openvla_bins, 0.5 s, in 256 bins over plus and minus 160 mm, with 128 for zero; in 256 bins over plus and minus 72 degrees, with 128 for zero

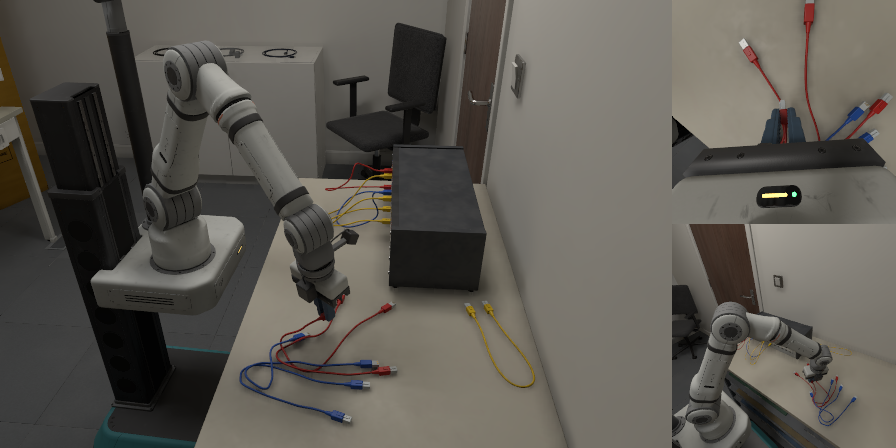R -20 175 1060, 12 75 65, 72 38 -57, 10. Base. Camera 745, -1 -86 -51

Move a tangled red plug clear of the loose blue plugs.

98 105 143 144 82 130 1 128 128 128
